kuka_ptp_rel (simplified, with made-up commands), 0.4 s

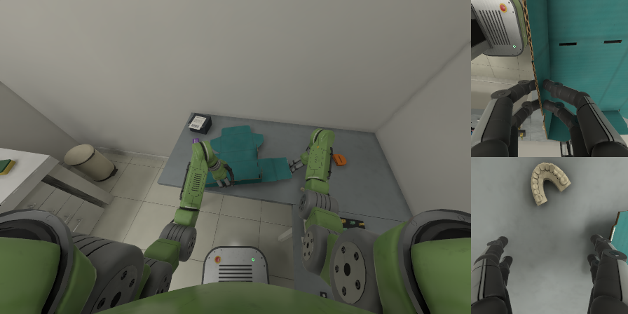R joints 20 16 27 54 137 120 27, 548 -378 42, 0 -4 -100, -3 100 -4, 126, tips 19 -74 146, 18 73 147, -18 74 147, -18 -74 147. L joints -11 -4 28 87 153 134 -33, 460 30 82, -1 -38 -93, 100 -2 0, 0, tips 18 -5 142, 18 -17 143, -18 -16 144, -18 -4 141. Torso joints 759. Base. Head 0 55. Camera 106 -1 795, 57 0 -82, 0 -100 0

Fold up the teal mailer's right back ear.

R: PTP_REL {A1 2.25, A2 0.50, A3 3.28, A4 -1.49, A5 4.92, A6 10.82, A7 -6.59}
R: SET_index({index_x 0.0, index_y 1.5, index_z -0.9})
L: PTP_REL {A1 -2.47, A2 0.74, A3 -0.31, A4 -1.16, A5 -3.04, A6 -0.80, A7 1.64}
